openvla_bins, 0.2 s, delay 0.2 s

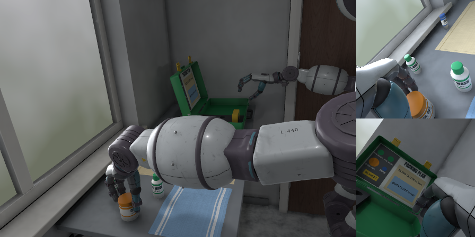R 388 -145 1502, -49 69 53, -78 -62 9, 55, tips 21 20 153, 30 96 155, 6 96 154. L -151 244 790, 9 93 36, 67 21 -71, 68, tips 21 -14 153, 30 -102 155, 5 -102 154. Base. Camera 560, -9 -93 -36

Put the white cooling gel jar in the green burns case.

128 128 128 128 128 128 119 128 128 128 128 128 128 128 128 128 128 128 128 128 128 128 146 128 128 128 128 128 128 128 128 128 128 128 128
